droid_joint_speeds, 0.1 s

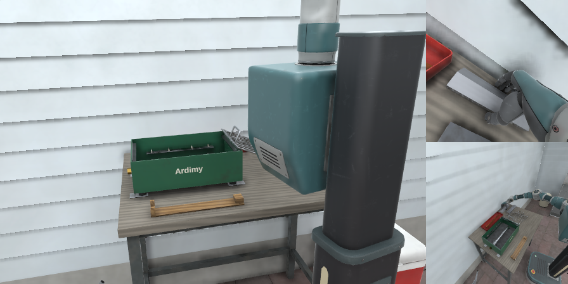R joints 83 42 -110 47 93 -31 22, 738 -367 795, 3 7 -100, 99 -17 2, 67, tips 15 6 124, 21 88 125, 4 87 125, -13 88 122, -27 89 109. Torso joints 641. Base. Camera -483 444 1284, 87 -37 -32, -40 -92 -3

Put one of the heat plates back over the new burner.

[0.00, 0.00, 0.00, 0.00, 0.00, 0.00, 0.00, 0.41, 0.000, 0.000, 0.000, 0.000, 0.000, 0.000, 0.000, 0.000, 0.000, 0.000, 0.000, 0.000, 0.000, 0.000, 0.000, 0.000, 0.000, 0.000, 0.00]
